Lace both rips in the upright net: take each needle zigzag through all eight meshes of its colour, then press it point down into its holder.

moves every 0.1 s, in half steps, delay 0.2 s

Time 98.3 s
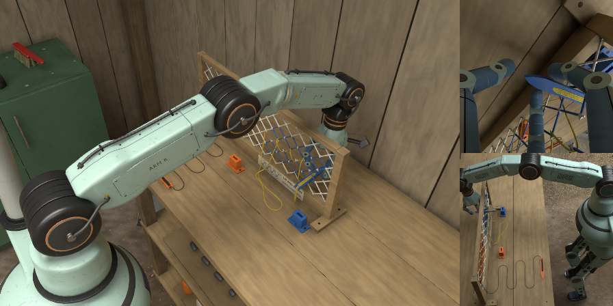C542 R559712455488599490427484434040t500464647i521512646m479512647e494627417

R501498503
R501498503500502500500
hold
hold
Ri496498501m504498501
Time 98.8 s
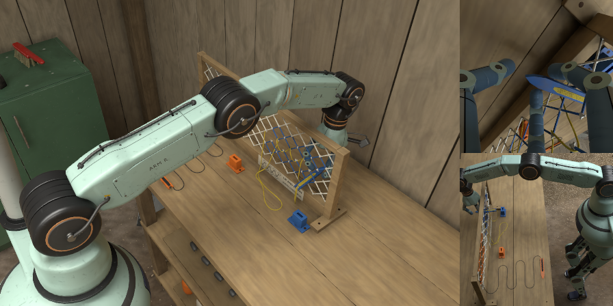C542 R559711456488599490427484434040t500464647i521512646m479512647e494628418

hold
Ri496498501m504498501
Ri496498501m506497500
Ri495497500m506496499
Ri494497499m507496498
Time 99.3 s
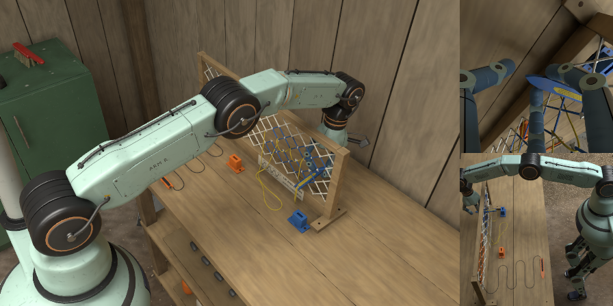C542 R559712456488599490426484434035t500464647i518510647m482510648e494628418

Ri493497498m508496497
Ri492497498
Ri493498498
hold
